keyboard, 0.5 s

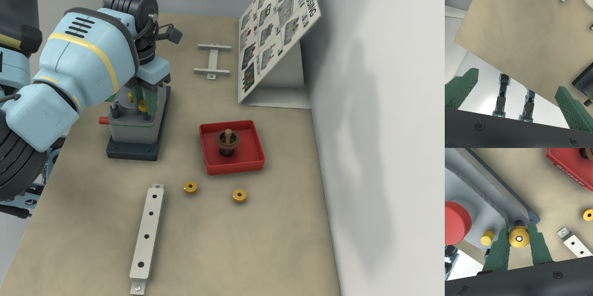R -133 536 592, 1 100 1, 82 -1 -57, 26. L -215 428 1013, 0 100 0, 33 0 -94, 110. Base. Camera 661, 4 75 66, 100 -5 0

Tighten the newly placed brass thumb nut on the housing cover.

R> e64 x26
